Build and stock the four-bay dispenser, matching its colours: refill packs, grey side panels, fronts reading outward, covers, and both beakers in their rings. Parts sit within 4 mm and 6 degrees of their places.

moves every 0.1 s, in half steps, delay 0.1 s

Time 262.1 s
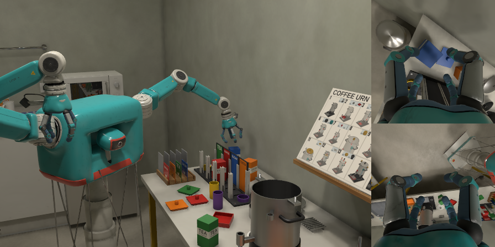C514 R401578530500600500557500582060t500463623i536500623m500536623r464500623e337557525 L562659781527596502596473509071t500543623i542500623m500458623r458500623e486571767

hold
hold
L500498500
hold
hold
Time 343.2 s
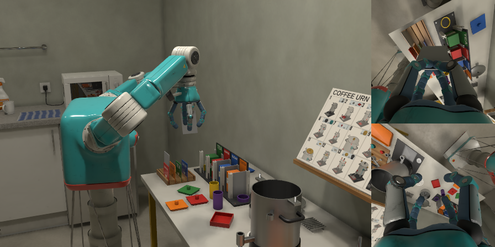C514 R495578556500600500483500599060t500463623i536500623m500536623r464500623e453557508 L504614748507600500568496573001t500507621i508500622m500493623r493500622e435574779

L567552504502464498500
L559556505501464496500
L545552502501468496500
L531544502502476498500
L516524500502486498500
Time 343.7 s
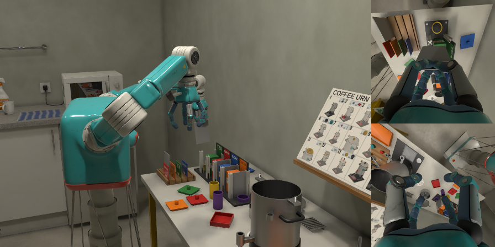C514 R495578556500600500483500599060t500463623i536500623m500536623r464500623e453557508 L516627749508600502547494588001t500507621i508500622m500493623r493500622e445580775

hold
hold
L496496501500500500500
L498498500
hold
hold
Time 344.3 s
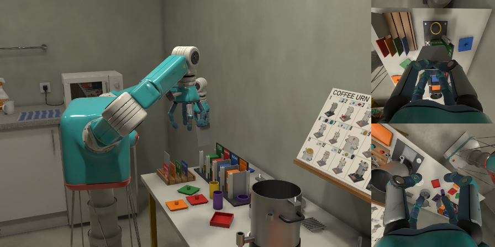C514 R495578556500600500483500599060t500463623i536500623m500536623r464500623e453557508 L517628749508600503544494589001t500507621i508500622m500493623r493500622e446581774

hold
hold
L507504505498500502500
L515512510496502502500
L518518514494502503500
L518516514t500478483m501534466
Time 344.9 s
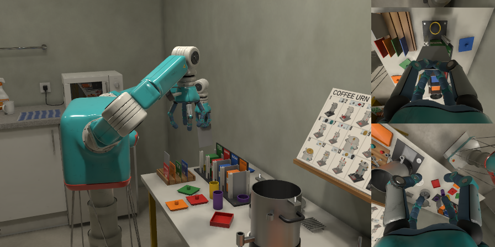C514 R495578556500600500483500599060t500463623i536500623m500536623r464500623e453557508 L520631751507600500545497589001t500507621i508500622m500493623r493500622e448583773

L517514508498500500500
L515510504
L508510503
L500510502
L498510500
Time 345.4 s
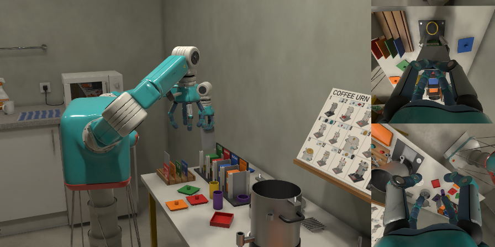C514 R495578556500600500483500599060t500463623i536500623m500536623r464500623e453557508 L523635752506600499545498589001t500507621i508500622m500493623r493500622e450585772

L498508500
L496506499
L494506497
L496508499
L500512500498500502500
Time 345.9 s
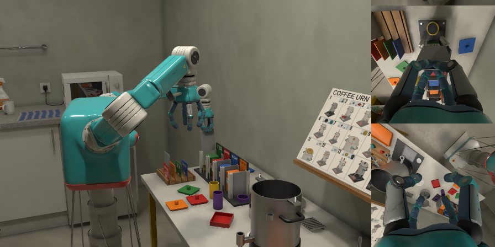C514 R495578556500600500483500599060t500463623i536500623m500536623r464500623e453557508 L523638752506600500545497589001t500507621i508500622m500493623r493500622e450586772

L508520503497500508500
L517532506496500515500
L513554504496500513500
L504570501
L500578500
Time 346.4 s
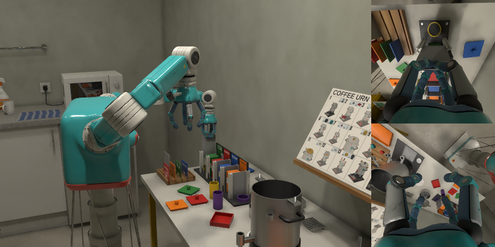C514 R495578556500600500483500599060t500463623i536500623m500536623r464500623e453557508 L525650753498600497545504589001t500507621i508500622m500493623r493500622e455592768

L500576500
L500564500
L500548498500500500500
L498536498
L498528498
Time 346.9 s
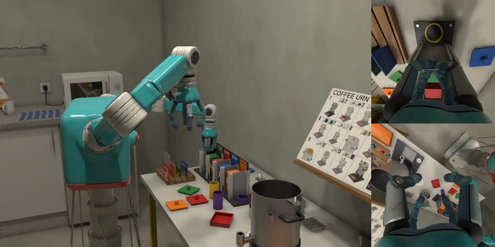C514 R495578556500600500483500599060t500463623i536500623m500536623r464500623e453557508 L525666753498600497545504589001t500507621i508500622m500493622r493500622e456600766

L500516498
hold
L498504498
L498496498t500483489i472499478m501528477r527499478
L498494498t500494497i489500494m500511494r511500494
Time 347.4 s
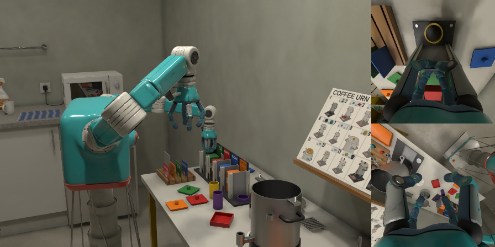C514 R495578556500600500483500599060t500463623i536500623m500536623r464500623e453557508 L525666753498600497545504589001t500507621i508500622m500493622r493500622e456600766

Lt500501500i501500500m500499500r499500500
Lt500502500i502500500m500498500r498500500
Lt500503499i503500499m500497499r497500499
Li503500499
L500496500m500498500r498500500
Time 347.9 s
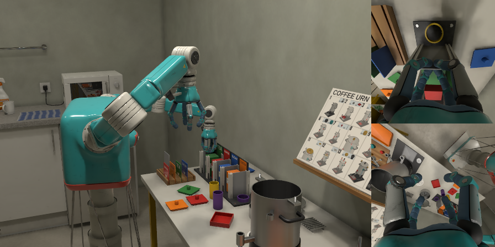C514 R495578556500600500483500599060t500463623i536500623m500536623r464500623e453557508 L525666753498600497545504589008t500511622i511500622m500490622r490500622e456600766

Lt500501500i502500500
Lm500499500
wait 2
L498478498
L496460499500502500500t500505500i504500500m500494500r494500500
L490448499500506500500t500506501i505500501r493500501
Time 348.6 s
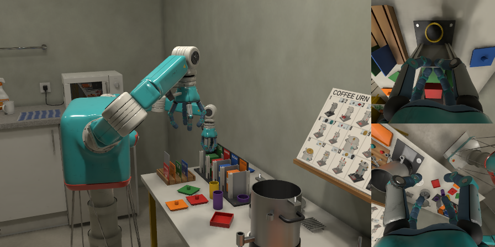C514 R495578556500600500483500599060t500463623i536500623m500536623r464500623e453557508 L525661753498600497546504589015t500515622i515500622m500486622r486500623e456598767

L482448498500512500500m500494501
L469460498500524500500
L459474497500532498500r498500500
L453484498500536500500
L451488498500536500500i501500500
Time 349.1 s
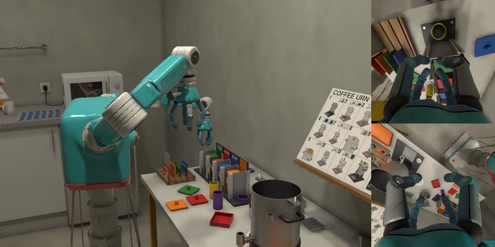C514 R495578556500600500483500599060t500463623i536500623m500536623r464500623e453557508 L516653752498600498567503574023t500518623i518500623m500482623r482500623e449593773

L451490498500536500500e465482525
L451492498498536500500
L451492496498536500500
L449496496500536500500
L451494498500536498500
